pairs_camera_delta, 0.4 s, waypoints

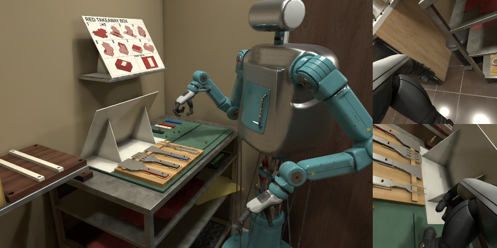R -15 -38 1410, 0 95 32, -91 13 -40, 19, tips 17 23 107, 17 71 107, 7 43 75. L 235 349 922, 0 95 32, 96 -8 25, 96, tips 15 12 123, 21 -106 124, 4 -106 125. Base. Camera 1432, 0 -95 -32

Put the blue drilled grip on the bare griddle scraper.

R: position x=-11 y=+4 z=+61 rotation rx=-0.2 ry=+23.9 rz=+8.1 grip=+1 thumb thumb_x=+0 thumb_y=+0 thumb_z=+0 index index_x=+1 index_y=+0 index_z=+0 middle middle_x=+0 middle_y=+0 middle_z=+0 | L: position x=+0 y=+0 z=+0 | base forward=+0 left=+0 turn_left=+0.0
